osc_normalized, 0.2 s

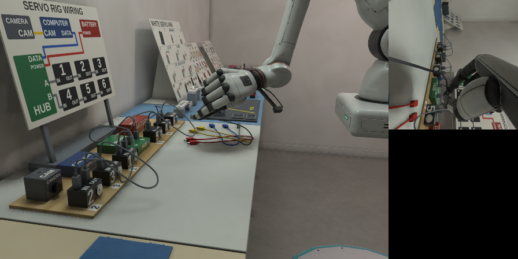R 616 171 106, 84 8 -53, 10 95 30, 0, tips 32 58 173, 31 88 178, 8 53 98, -14 52 85, -30 52 79. Base. Camera 407 1161 344, 22 -94 -28, -97 -23 1

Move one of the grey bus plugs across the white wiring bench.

[0.034, 0.119, -0.021, -0.016, -0.007, 0.206, 1.00, 0.000, 0.000, 0.000, 0.000, 0.000, 0.000, 0.000, 0.000, 0.000, 0.000, 0.000, 0.000, 0.000, 0.000, 0.000, 0.000, 0.000, 0.000]
